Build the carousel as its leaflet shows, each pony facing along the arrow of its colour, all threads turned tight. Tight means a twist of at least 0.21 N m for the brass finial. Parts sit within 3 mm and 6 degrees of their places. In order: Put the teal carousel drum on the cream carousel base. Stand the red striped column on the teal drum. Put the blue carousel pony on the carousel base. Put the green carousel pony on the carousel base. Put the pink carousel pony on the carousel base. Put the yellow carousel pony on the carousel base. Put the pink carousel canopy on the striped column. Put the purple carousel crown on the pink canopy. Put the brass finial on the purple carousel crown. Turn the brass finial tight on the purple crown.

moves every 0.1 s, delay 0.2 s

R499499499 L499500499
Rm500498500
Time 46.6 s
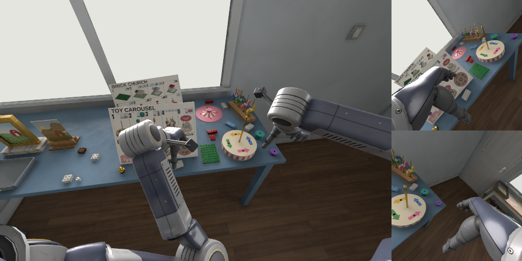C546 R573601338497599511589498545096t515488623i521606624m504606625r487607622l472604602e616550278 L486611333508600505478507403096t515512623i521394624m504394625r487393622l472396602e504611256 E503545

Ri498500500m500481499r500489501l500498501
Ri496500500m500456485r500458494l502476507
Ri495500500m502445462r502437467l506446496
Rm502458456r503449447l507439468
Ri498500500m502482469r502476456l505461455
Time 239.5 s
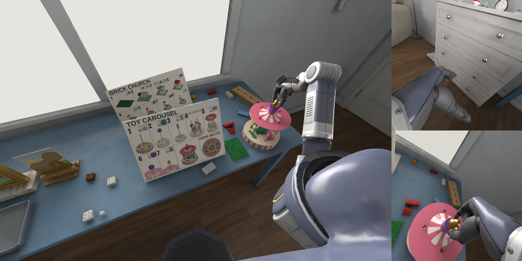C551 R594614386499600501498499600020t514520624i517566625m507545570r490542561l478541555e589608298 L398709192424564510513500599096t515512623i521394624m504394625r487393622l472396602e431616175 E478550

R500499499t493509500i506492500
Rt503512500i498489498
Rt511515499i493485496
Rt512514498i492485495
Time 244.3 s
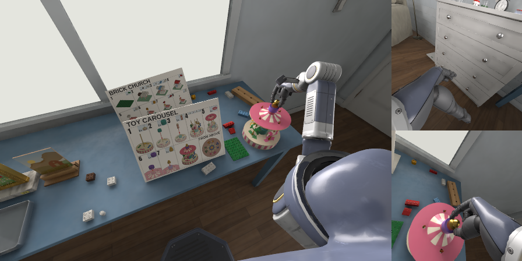C551 R594614387499600501498499600007t503528625i528557626m507545570r490542561l478541555e589608298 L398709192424564510513500599096t515512623i521394624m504394625r487393622l472396602e431616175 E478550

Rt515514496
Ri494486494
Rt512517495
Rt505501500i496500500
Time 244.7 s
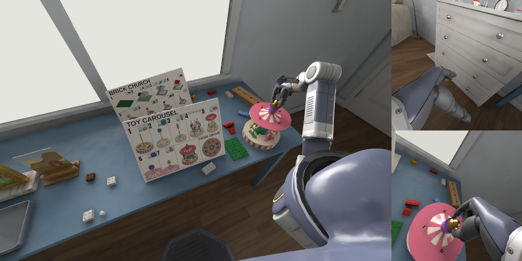C551 R594614386499600501498499600013t508525625i521561626m507545570r490542561l478541555e589608298 L398709192424564510513500599096t515512623i521394624m504394625r487393622l472396602e431616175 E478550

Rt503498500i499503500
Rt501497500i500505500
Rt498497499i503503499
R500500499t491500500i508501500
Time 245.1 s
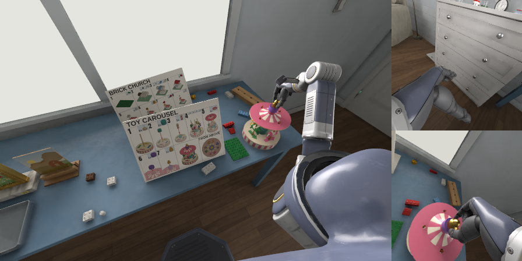C551 R594614386499600501498499600017t515522625i515563626m507545570r490542561l478541555e589608298 L398709192424564510513500599096t515512623i521394624m504394625r487393622l472396602e431616175 E478550

Rt486504500i513496500
Rt485508500i514493500
Rt491509500i508492500
Rt501511499i500490498
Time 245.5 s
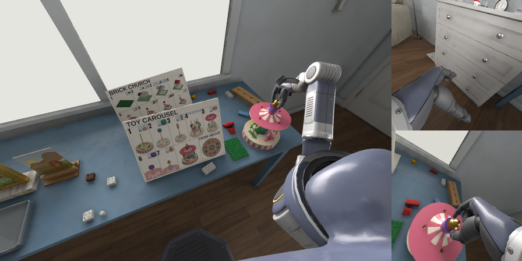C551 R594614386499600501498499600017t504522625i526564626m507545570r490542561l478541555e589608298 L398709192424564510513500599096t515512623i521394624m504394625r487393622l472396602e431616175 E478550

Rt510514499i493486496
Rt512514498i491485495
Rt513509499i492488496
Rt513509499
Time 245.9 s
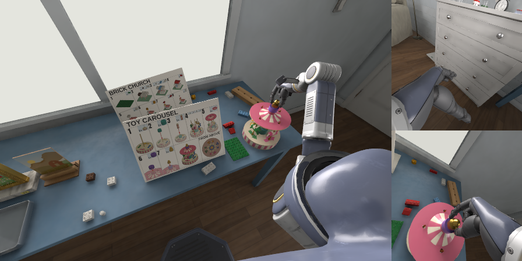C551 R594615386499600501498499600005t501531625i530556625m507545570r490542561l478541555e589608298 L398709192424564510513500599096t515512623i521394624m504394625r487393622l472396602e431616175 E478550

Rt514510499i493488495
Rt514511497i493488494
Rt515512497i493488494
Rt514514496i493487494
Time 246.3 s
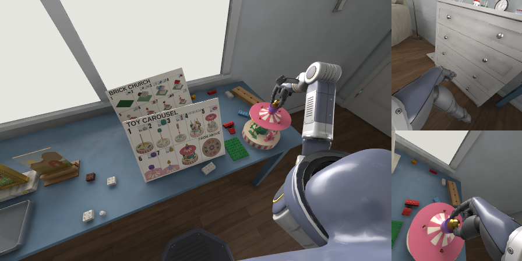C551 R594614387499600501498499600008t503528625i527557626m507545570r490542561l478541555e589608298 L398709192424564510513500599096t515512623i521394624m504394625r487393622l472396602e431616175 E478550

Rt513515496
Rt512517495i496485494
hold
Rt504500500i498502500
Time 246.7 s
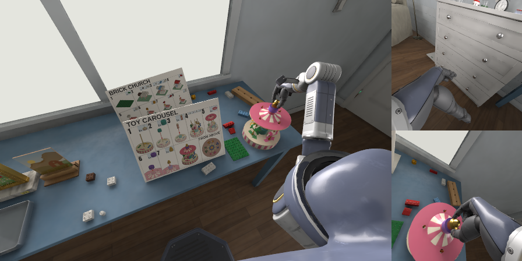C551 R594615386499600501498499600014t511524625i519561626m507545570r490542561l478541555e589608298 L398709192424564510513500599096t515512623i521394624m504394625r487393622l472396602e431616175 E478550

Rt501497500i499505500
Ri501504500
Rt494498500i505502500
Rt488502500i512498500
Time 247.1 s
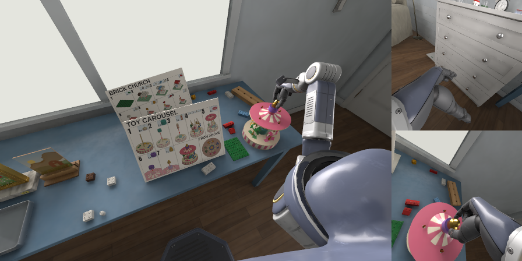C551 R594614386499600501498499600018t515522625i515565626m507545570r490542561l478541555e589608298 L398709192424564510513500599096t515512623i521394624m504394625r487393622l472396602e431616175 E478550

Rt484506500i514494500
Rt488508500i511492500
Rt497510500i503491499
Rt507513499i496488497
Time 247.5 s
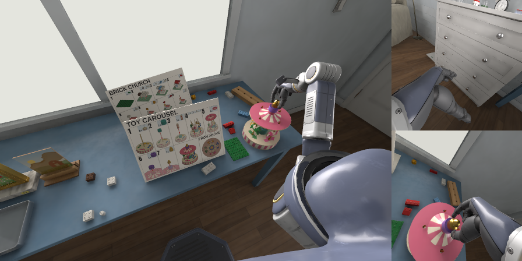C551 R594614386499600501498499600017t504522625i527564626m507545570r490542561l478541555e589608298 L398709192424564510513500599096t515512623i521394624m504394625r487393622l472396602e431616175 E478550

Rt512515498i492485495
Rt514510499i492488496
hold
Rt513510499i492488495
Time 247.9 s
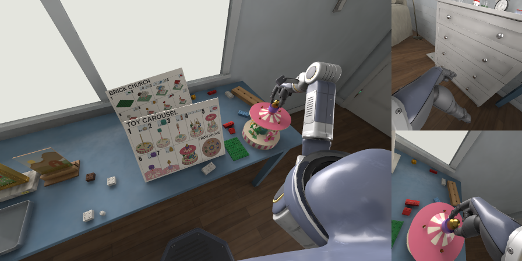C551 R594615386499600501498499600005t501531625i530556626m507545570r490542561l478541555e589608298 L398709192424564510513500599096t515512623i521394624m504394625r487393622l472396602e431616175 E478550

Rt513511497i492488494
Rt514512497
Rt514513496i493487494
Rt514515496
